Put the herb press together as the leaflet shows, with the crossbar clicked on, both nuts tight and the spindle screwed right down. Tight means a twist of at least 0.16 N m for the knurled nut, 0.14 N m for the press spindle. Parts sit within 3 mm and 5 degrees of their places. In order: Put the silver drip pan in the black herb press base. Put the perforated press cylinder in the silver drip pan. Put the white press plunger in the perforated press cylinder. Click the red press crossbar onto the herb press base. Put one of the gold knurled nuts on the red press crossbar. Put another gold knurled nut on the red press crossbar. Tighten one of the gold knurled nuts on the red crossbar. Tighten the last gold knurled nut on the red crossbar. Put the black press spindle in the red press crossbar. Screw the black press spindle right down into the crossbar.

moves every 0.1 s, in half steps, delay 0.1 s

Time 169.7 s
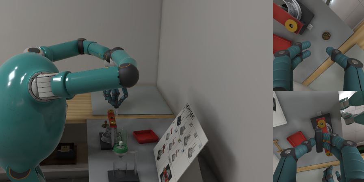C519 R485657664500600499400500505010t500487645i512514646m488514646e498601588 L475670712500600500433500574034t500526646i512475647m488474646e430613772

R470510555502472499500
R484520529501482502500
R495522511501490502500
R500512503
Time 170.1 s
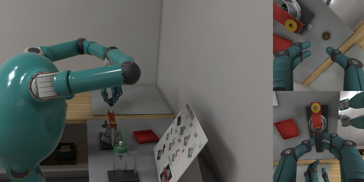C519 R479660674500600500401500486010t500487645i512514646m488514646e500603602 L475670712500600500433500574034t500526646i512475647m488474646e430613772

hold
hold
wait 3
R500498497
hold
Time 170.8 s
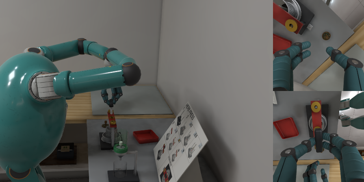C519 R479661674500600500401500486010t500487645i512514646m488514646e500604602 L475670712500600500433500574034t500526646i512475647m488474646e430613772

R500500500
hold
hold
R503508500
R504514499500502500500
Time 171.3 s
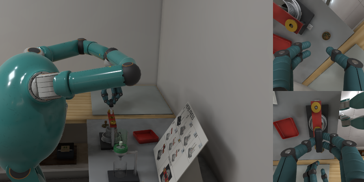C519 R479661674500600500401500486010t500487645i512514646m488514646e500604602 L475670712500600500433500574034t500526646i512475647m488474646e430613772

R503514500
R501512502
R500508500
R500506500
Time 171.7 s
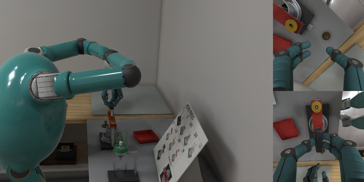C519 R480664674500600500401500487010t500487645i512514646m488514646e500606602 L475670712500600500433500574034t500526646i512475647m488474646e430613772

R500508500
R500508500
R499506498
hold
